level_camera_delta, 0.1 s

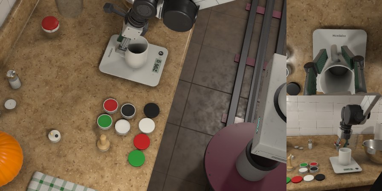R -8 1136 786, -31 95 3, 11 0 99, 34. Camera 1236, 6 89 46, 100 -6 0

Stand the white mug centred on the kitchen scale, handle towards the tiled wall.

R500499500
